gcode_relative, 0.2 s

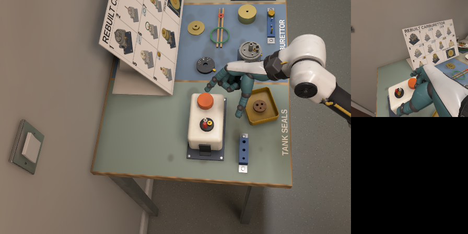R 607 -516 1019, 37 56 -74, 83 -56 0, 60, tips 15 -4 125, 15 99 126, 6 44 74, -10 40 66, -21 39 59. Base. Camera 546 -106 1815, 19 -39 -90, -97 -21 -12

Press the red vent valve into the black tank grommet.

G91 G1 X-19.4 Y-37.9 Z6.7 A4.1 B-2.8 C0.0 S71.4
